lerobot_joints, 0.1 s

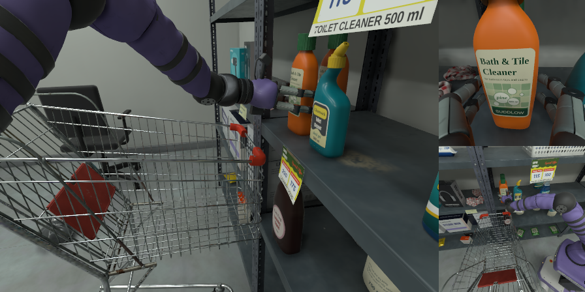R joints -13 45 -5 82 72 -47 42, 823 -54 1061, 78 -59 -18, -61 -79 -2, 92, tips 18 -55 147, 18 52 147, -18 52 147, -18 -55 147. Torso joints 485. Camera 187 -272 1204, 73 56 -39, 60 -80 -4
{"j1.pos": -12.7, "j2.pos": 44.6, "j3.pos": -5.1, "j4.pos": 82.0, "j5.pos": 72.1, "j6.pos": -47.1, "j7.pos": 42.1, "grip.pos": 73, "thumb_x.pos": 18.4, "thumb_y.pos": -55.5, "thumb_z.pos": 146.9, "index_x.pos": 18.4, "index_y.pos": 52.2, "index_z.pos": 147.1, "middle_x.pos": -18.4, "middle_y.pos": 52.4, "middle_z.pos": 147.2, "ring_x.pos": -18.4, "ring_y.pos": -55.3, "ring_z.pos": 146.7, "t1.pos": 485.0}

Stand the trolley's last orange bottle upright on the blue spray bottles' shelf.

{"j1.pos": -12.7, "j2.pos": 44.6, "j3.pos": -5.1, "j4.pos": 82.0, "j5.pos": 72.1, "j6.pos": -47.1, "j7.pos": 42.2, "grip.pos": 75, "thumb_x.pos": 18.4, "thumb_y.pos": -54.5, "thumb_z.pos": 146.9, "index_x.pos": 18.4, "index_y.pos": 55.1, "index_z.pos": 146.9, "middle_x.pos": -18.4, "middle_y.pos": 55.1, "middle_z.pos": 147.0, "ring_x.pos": -18.4, "ring_y.pos": -54.3, "ring_z.pos": 146.7, "t1.pos": 485.0}
